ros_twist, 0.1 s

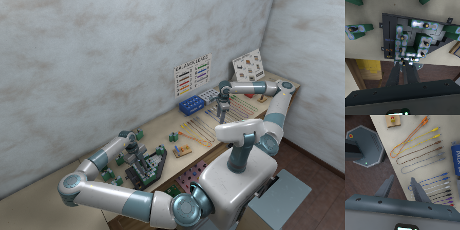R 451 -396 188, 0 0 -100, 87 -50 0, 60. L 473 216 115, -30 -8 -95, 26 -97 0, 20. Base. Camera -139 413 1093, 61 -43 -66, -60 -80 -5

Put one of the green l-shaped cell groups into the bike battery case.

right_twist: {linear: {x: -0.002, y: -0.003, z: 0.000}, angular: {x: 0.00, y: 0.00, z: 0.00}}
right_gripper: {position: 0.060}
left_twist: {linear: {x: 0.112, y: 0.197, z: 0.006}, angular: {x: 0.05, y: -0.39, z: 0.26}}
left_gripper: {position: 0.030}
cmd_vel: {linear: {x: 0.000, y: 0.000}, angular: {z: 0.00}}
